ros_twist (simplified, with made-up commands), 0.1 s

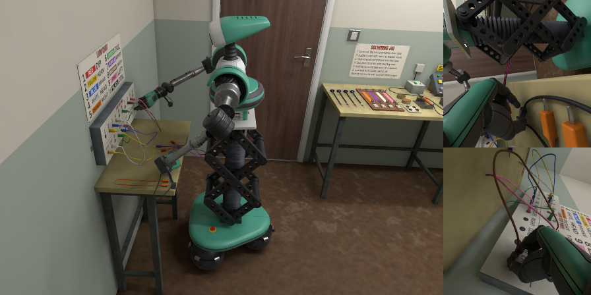R 555 -147 927, 92 8 -38, -8 100 1, 0, tips 19 38 123, 16 58 125, 6 45 62, -10 43 56, -22 42 51. L 309 297 817, 52 -54 -66, 72 69 0, 10, tips 15 -29 124, 15 -65 125, 7 -43 74, -10 -40 66, -21 -39 59. Base. Camera 35 1625 1768, 1 -85 -52, -100 -3 4

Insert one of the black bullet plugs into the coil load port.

right_twist: {linear: {x: 0.000, y: 0.000, z: 0.000}, angular: {x: 0.00, y: 0.00, z: 0.00}}
right_gripper: {position: 0.000}
right_thumb: {thumb_x: 0.000, thumb_y: 0.000, thumb_z: 0.000}
right_index: {index_x: 0.000, index_y: 0.000, index_z: 0.000}
right_middle: {middle_x: 0.000, middle_y: 0.000, middle_z: 0.000}
right_ring: {ring_x: 0.000, ring_y: 0.000, ring_z: 0.000}
right_little: {little_x: 0.000, little_y: 0.000, little_z: 0.000}
left_twist: {linear: {x: -0.001, y: 0.003, z: -0.010}, angular: {x: 0.00, y: 0.00, z: 0.00}}
left_gripper: {position: 0.010}
left_thumb: {thumb_x: 0.000, thumb_y: 0.000, thumb_z: 0.000}
left_index: {index_x: 0.000, index_y: 0.000, index_z: 0.000}
left_middle: {middle_x: 0.000, middle_y: 0.000, middle_z: 0.000}
left_ring: {ring_x: 0.000, ring_y: 0.000, ring_z: 0.000}
left_little: {little_x: 0.000, little_y: 0.000, little_z: 0.000}
cmd_vel: {linear: {x: 0.000, y: 0.000}, angular: {z: 0.00}}
